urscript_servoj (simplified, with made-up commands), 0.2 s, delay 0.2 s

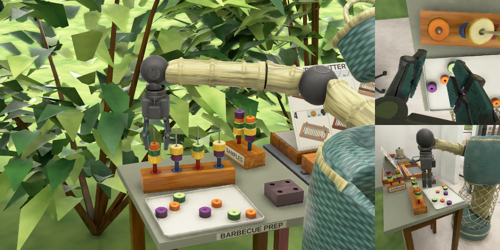R joints 104 -5 89 65 103 94 -89, 768 299 183, 1 0 -100, -36 -93 0, 45. Torso joints 567. Camera -918 760 891, 89 -30 -35, -32 -95 -1
servoj([1.8070, -0.0888, 1.5532, 1.1279, 1.7941, 1.6348, -1.5476])
rq_move(152)
set_torso([0.567])

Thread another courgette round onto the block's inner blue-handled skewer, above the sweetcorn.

servoj([1.7467, 0.0001, 1.5143, 1.3505, 1.7519, 1.5587, -1.4418])
